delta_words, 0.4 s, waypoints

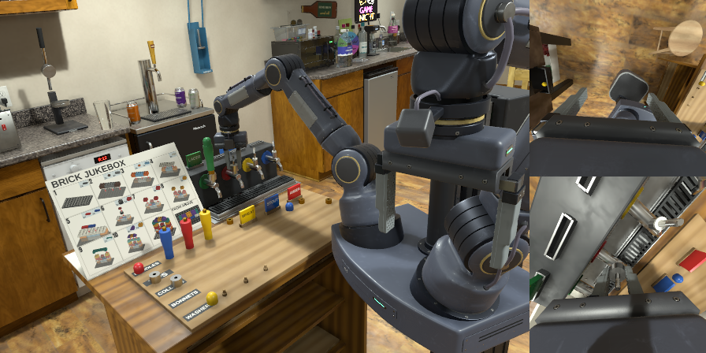R -156 530 1424, 0 100 0, 100 0 -9, 27. L 166 246 396, 0 100 0, -73 0 69, 110. Base. Camera 674, -3 38 93, 100 8 0

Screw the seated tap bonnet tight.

R right 1 up 1 cw 8 open 12 L right 0 tipaway 0 B500500500
